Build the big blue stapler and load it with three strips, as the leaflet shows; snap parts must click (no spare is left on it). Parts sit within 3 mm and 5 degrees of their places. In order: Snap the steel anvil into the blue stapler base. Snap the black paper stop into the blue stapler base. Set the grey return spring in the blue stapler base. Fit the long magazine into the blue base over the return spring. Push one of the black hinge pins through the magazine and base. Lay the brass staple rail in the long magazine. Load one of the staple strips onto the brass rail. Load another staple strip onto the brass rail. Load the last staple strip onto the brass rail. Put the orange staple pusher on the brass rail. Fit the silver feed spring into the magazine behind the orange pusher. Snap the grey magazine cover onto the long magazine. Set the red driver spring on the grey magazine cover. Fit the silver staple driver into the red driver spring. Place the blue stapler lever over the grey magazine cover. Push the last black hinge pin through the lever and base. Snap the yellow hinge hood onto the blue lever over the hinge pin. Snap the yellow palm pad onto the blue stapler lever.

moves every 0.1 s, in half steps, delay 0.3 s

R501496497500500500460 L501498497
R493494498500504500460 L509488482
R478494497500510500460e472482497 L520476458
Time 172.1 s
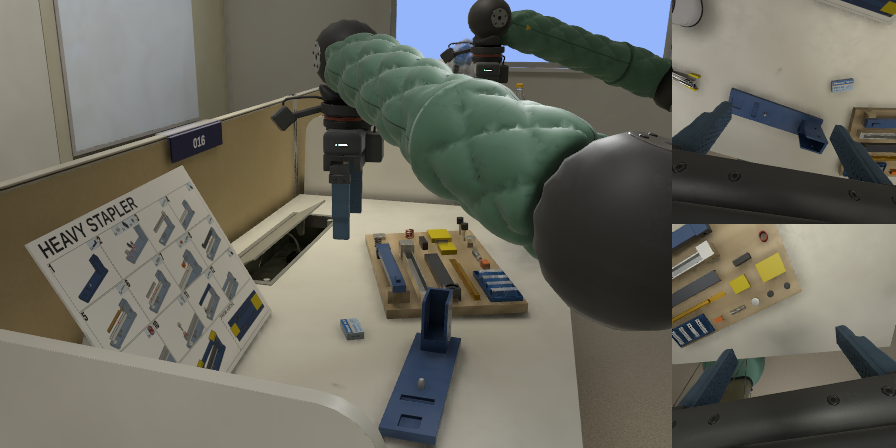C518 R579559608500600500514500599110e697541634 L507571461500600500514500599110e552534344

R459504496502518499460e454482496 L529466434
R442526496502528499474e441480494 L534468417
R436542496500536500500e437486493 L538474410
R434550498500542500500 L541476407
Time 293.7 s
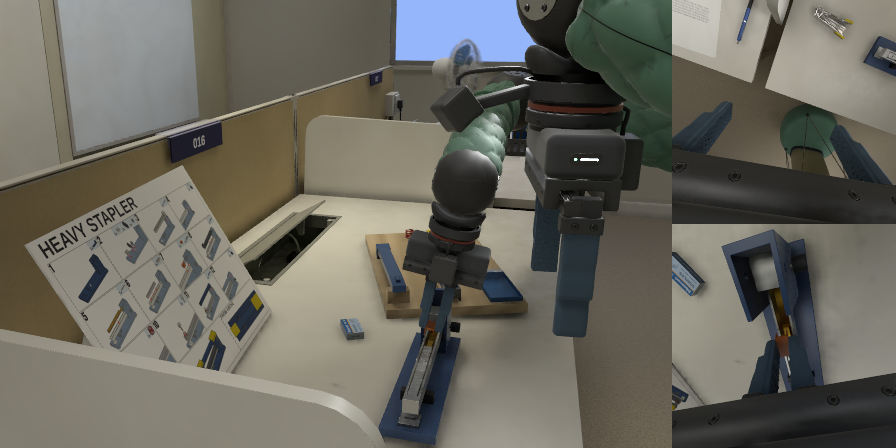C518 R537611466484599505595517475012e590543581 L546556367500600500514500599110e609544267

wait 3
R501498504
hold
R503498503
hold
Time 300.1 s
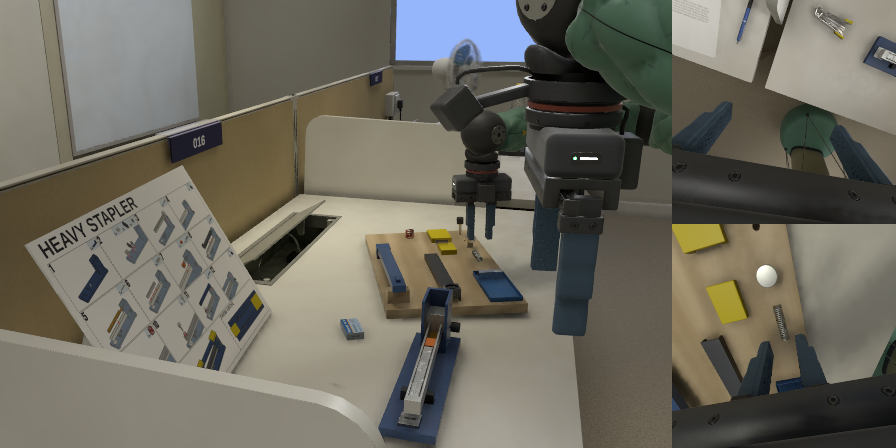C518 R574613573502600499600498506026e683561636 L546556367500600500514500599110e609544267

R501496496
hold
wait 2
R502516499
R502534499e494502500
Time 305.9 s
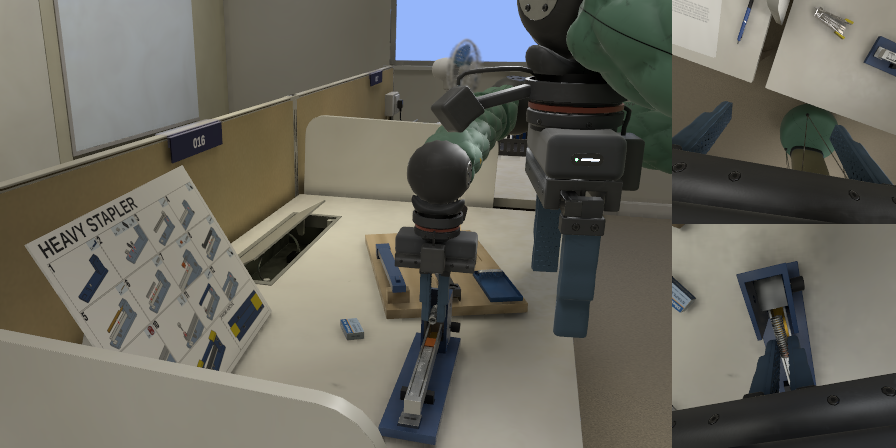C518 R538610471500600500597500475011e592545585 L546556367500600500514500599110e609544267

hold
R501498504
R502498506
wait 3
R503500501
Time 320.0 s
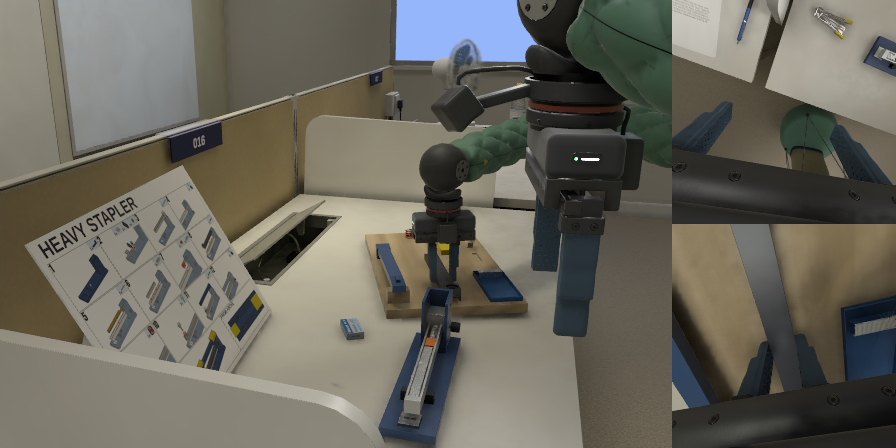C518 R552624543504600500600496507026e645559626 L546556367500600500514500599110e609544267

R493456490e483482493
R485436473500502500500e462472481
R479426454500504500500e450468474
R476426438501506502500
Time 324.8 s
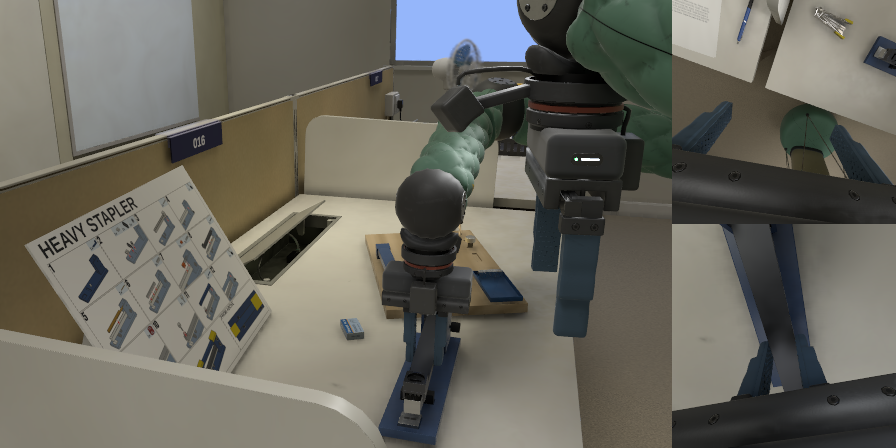C518 R533615449500600500597500476026e579544566 L546556367500600500514500599110e609544267

R503504501
R503506501
hold
hold
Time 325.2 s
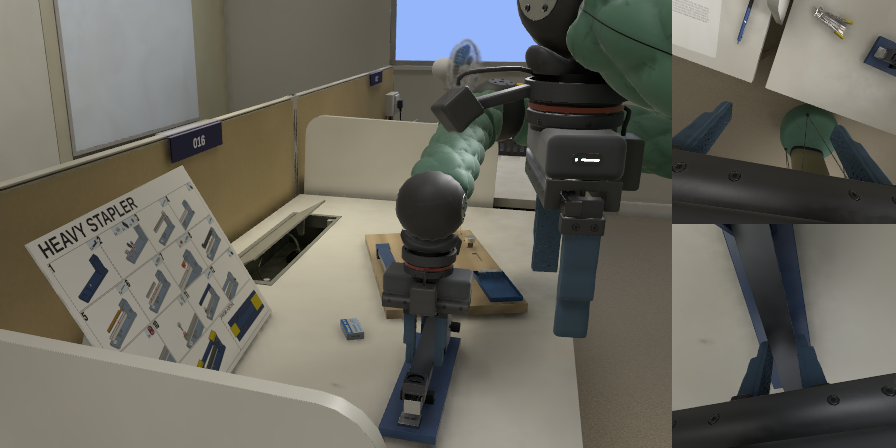C518 R532616450499600500597501475026e579545566 L546556367500600500514500599110e609544267

R503498501
R503492501
R500488494
R499486485
hold
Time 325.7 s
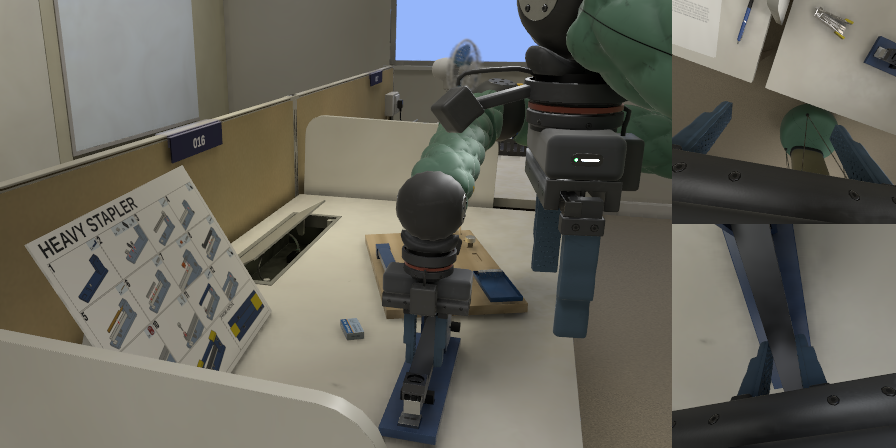C518 R532616450500600500597500475026e579545566 L546556367500600500514500599110e608544267

R501494497
hold
hold
hold
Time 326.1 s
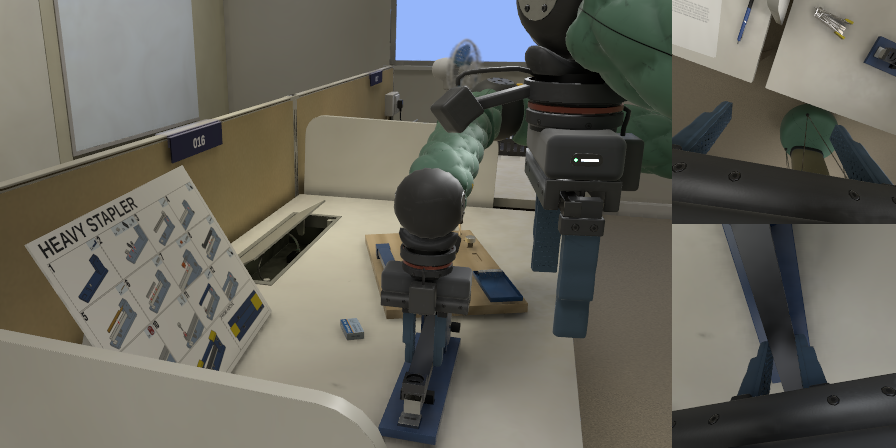C518 R532614448500600501597500475026e578544564 L546556367500600500514500599110e609544267

R500498500
R502498506
R504500513
R504502513
R503502510
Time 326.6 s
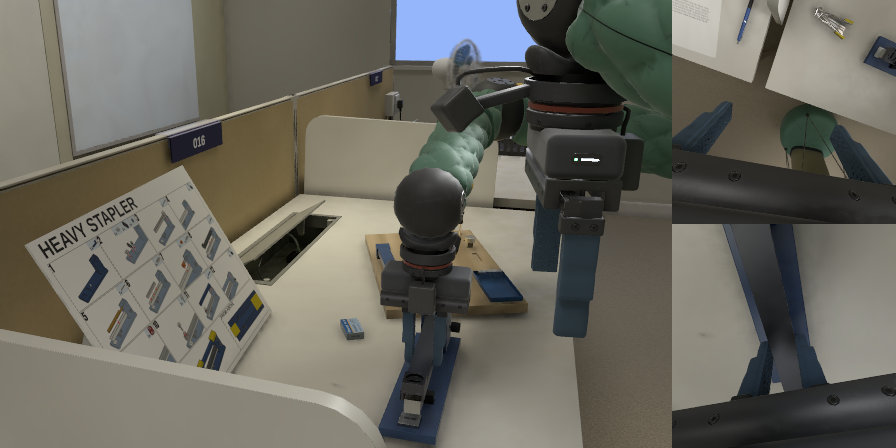C518 R532614448500600501597500475026e578545564 L546556367500600500514500599110e609544267

R504502505
R503504503
R503504501
R503504501
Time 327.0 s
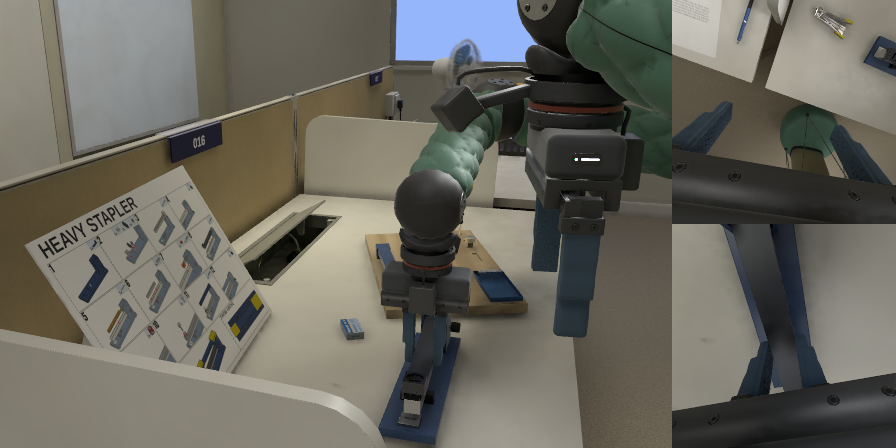C518 R532615450500600500597500475026e579545566 L546556367500600500514500599110e609544267

hold
R503498501
hold
hold
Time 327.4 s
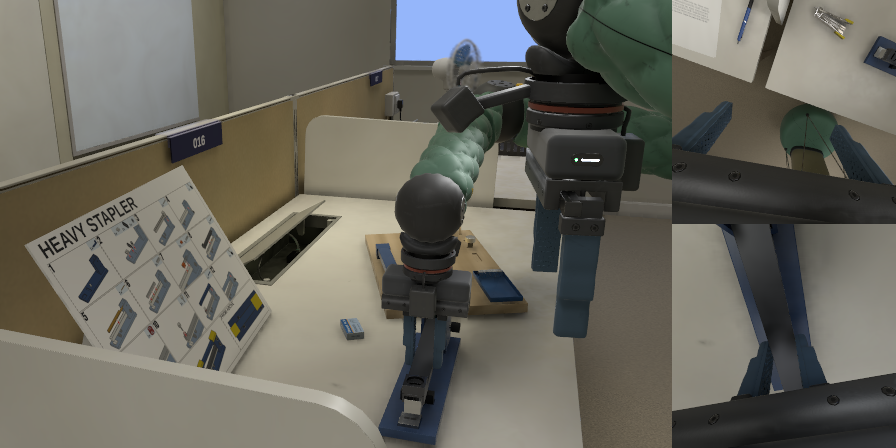C518 R532617450500600500597500475026e579546566 L546556367500600500514500599110e609544267

R501504502500502500500e495502491
R499510503500504500500
R499510503
R499512503
R501516502
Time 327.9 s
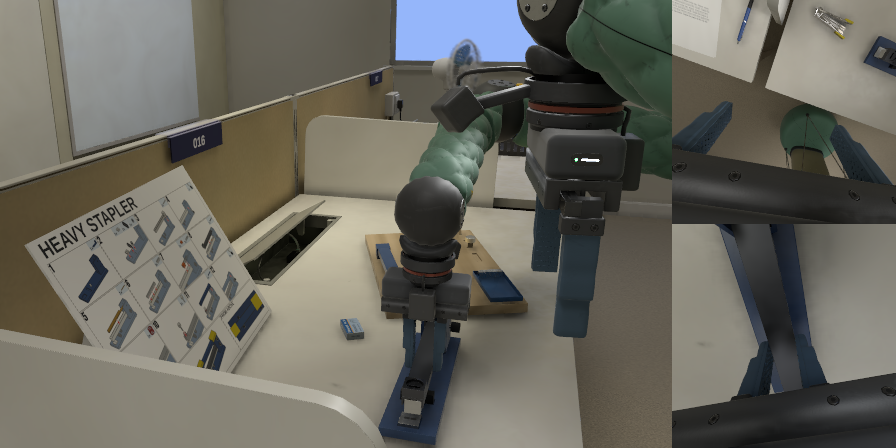C518 R532618450500600500597500474026e579545566 L546556367500600500514500599110e609544267

R501520502
hold
R499520504
hold
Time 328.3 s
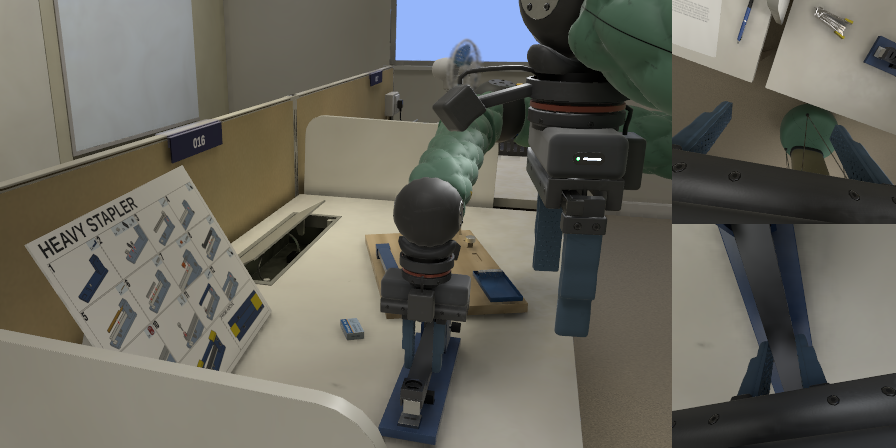C518 R532618450500600500597500474026e579546566 L546556367500600500514500599110e608544267

hold
R501512502
R501504502
R501500504
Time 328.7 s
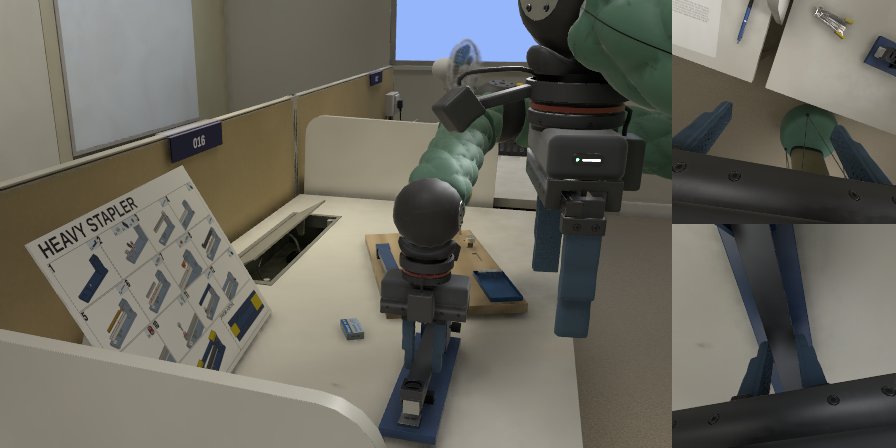C518 R532618450500600500596500474026e579546566 L546556367500600500514500599110e608544267

R501498504
hold
hold
hold
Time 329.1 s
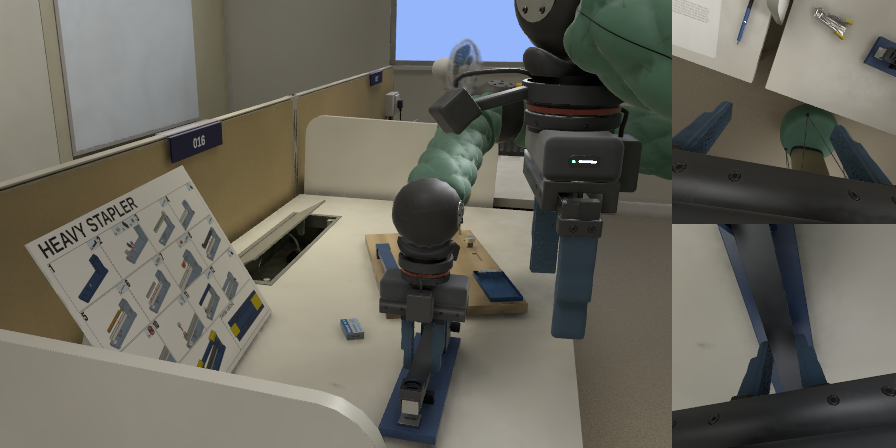C518 R532618450500600500596500474026e579546566 L546556367500600500514500599110e608544267

hold
R503498501502500499510
R503498501502500499504
R503498501502500499506
hold
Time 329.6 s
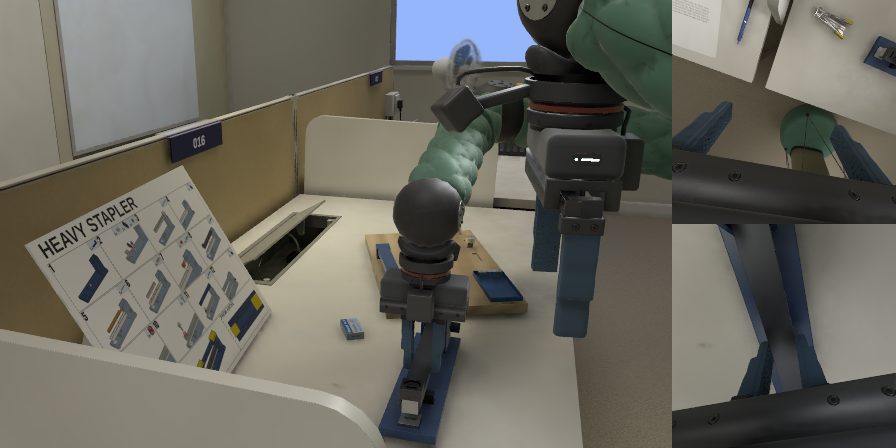C518 R532618450500600500596500474026e579546566 L546556367500600500514500599110e608544267

hold
hold
hold
hold
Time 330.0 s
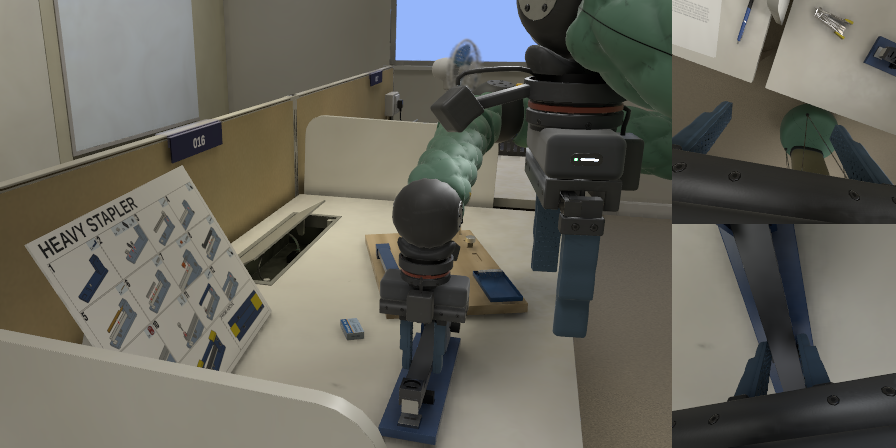C518 R532618450500600501596500473039e579546566 L546556367500600500514500599110e608544267

R502478508500500500496
R504456518
R505444541
R506442563
R506448584
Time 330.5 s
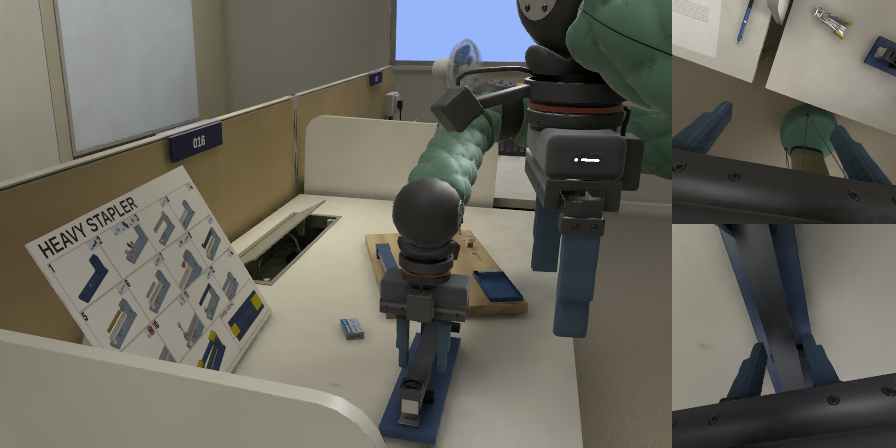C518 R532615451501600501596500473040e580544567 L546556367500600500514500599110e608544267

R509456592e546488563
R508466596e548494562
R507472599e550500564
R507476601499500498500e551506561
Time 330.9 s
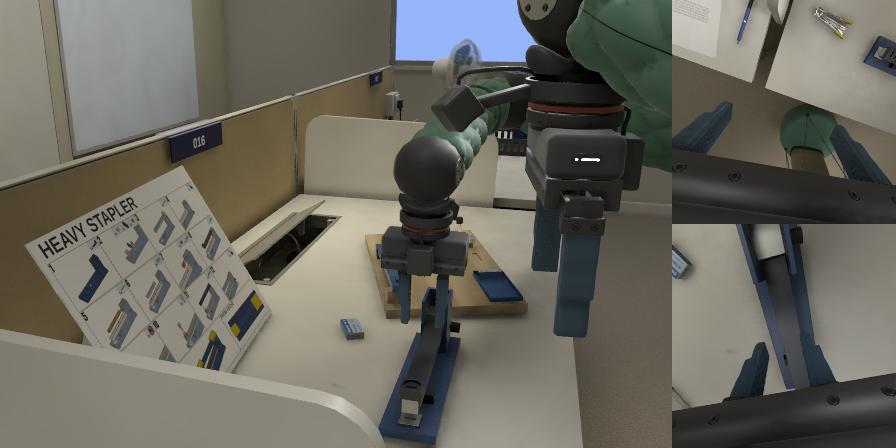C518 R533604465500600501596500473036e590539580 L546556367500600500514500599110e608544267

R507478601e556504562
R507482605
R509484604
R509488604
